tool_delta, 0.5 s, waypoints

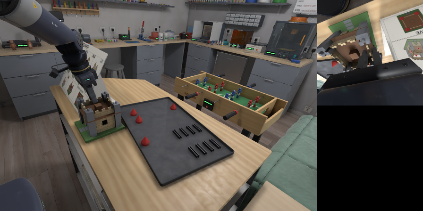R -245 320 588, 17 98 12, -62 1 79, 17. Base. Camera 429, 3 50 87, 100 -6 0

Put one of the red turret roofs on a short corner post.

R486493474500501497524 B500500500
